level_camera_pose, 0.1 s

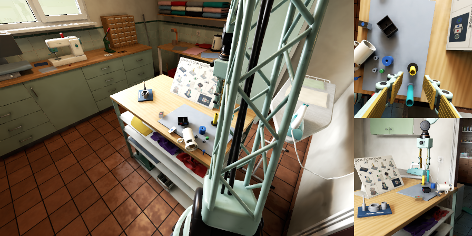R 244 457 698, 1 100 -1, 67 0 74, 56. Camera 642, 0 64 77, 100 0 0
R561614424501600499567500574056

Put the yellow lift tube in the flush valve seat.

R560621424500600500567500574056
